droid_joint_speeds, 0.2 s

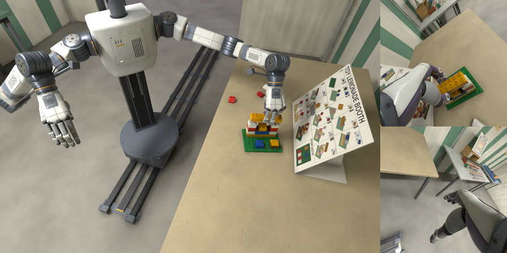R joints 76 59 -41 109 -112 100 -142, 540 -314 272, 0 0 -100, 100 0 0, 96, tips 15 -12 123, 21 106 124, 4 106 125, -13 107 122, -28 104 102. L joints 69 46 -44 60 78 -74 -25, 697 393 122, 0 -2 -100, -87 49 -1, 25, tips 14 -25 124, 24 -66 125, 5 -66 125, -10 -43 56, -22 -42 51. Torso joints 581. Base. Camera 1154 -160 838, -60 26 -76, 44 90 -3

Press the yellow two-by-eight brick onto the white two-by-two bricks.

[0.00, -0.03, -0.02, -0.03, -0.02, 0.00, 0.00, 0.00, 0.000, 0.000, 0.000, 0.000, 0.000, 0.000, 0.000, 0.000, 0.000, 0.000, 0.000, 0.000, 0.000, 0.000, 0.000, -0.05, -0.02, 0.01, -0.07, 0.00, 0.05, -0.06, 0.89, 0.000, 0.000, 0.000, 0.000, 0.000, 0.000, 0.000, 0.000, 0.000, 0.000, 0.000, 0.000, 0.000, 0.000, 0.000, 0.001, 0.000, 0.000, 0.00]
